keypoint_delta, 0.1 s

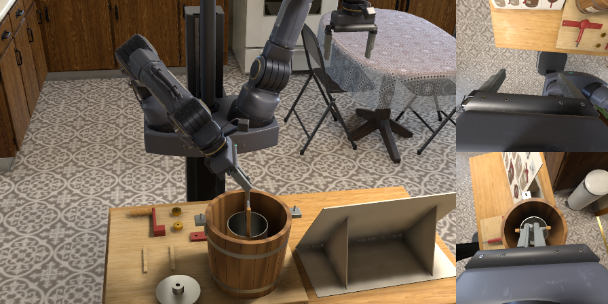R 57 737 1044, 57 82 1, 2 0 -100, 8. L 347 540 1403, 0 100 0, -99 0 -14, 110. Base. Camera 1045, 1 53 85, 100 -2 0

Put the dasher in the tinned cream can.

R501541495498500501501500517 L500500500 B500500500
